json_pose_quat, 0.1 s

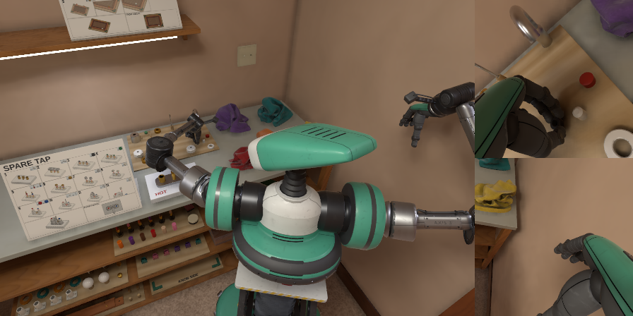R 331 -372 388, 0 0 -100, 100 0 0, 96, tips 15 -12 123, 21 106 124, 4 106 125, -13 107 122, -28 104 102. L 627 473 23, 0 0 -100, -86 -51 0, 11, tips 16 -36 123, 24 -61 124, 6 -63 124, -10 -40 62, -21 -39 56. Base. Camera -492 74 920, 75 12 -66, 16 -99 0
{"right": {"position": [0.331, -0.372, 0.388], "rotation": [0.001, 0.707, 0.707, -0.001], "gripper": 0.096, "thumb": [0.015, -0.012, 0.123], "index": [0.021, 0.106, 0.124], "middle": [0.004, 0.106, 0.125], "ring": [-0.013, 0.107, 0.122], "little": [-0.028, 0.104, 0.102]}, "left": {"position": [0.627, 0.473, 0.023], "rotation": [0.001, -0.870, 0.493, 0.001], "gripper": 0.011, "thumb": [0.016, -0.036, 0.123], "index": [0.024, -0.061, 0.124], "middle": [0.006, -0.063, 0.124], "ring": [-0.010, -0.040, 0.062], "little": [-0.021, -0.039, 0.056]}, "base": [0.000, 0.000, 0.000]}

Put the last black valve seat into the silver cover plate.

{"left": {"position": [0.628, 0.473, 0.024], "gripper": 0.000, "thumb": [0.016, -0.037, 0.123], "index": [0.023, -0.060, 0.125], "middle": [0.006, -0.060, 0.124], "ring": [-0.010, -0.040, 0.059], "little": [-0.020, -0.040, 0.055]}}
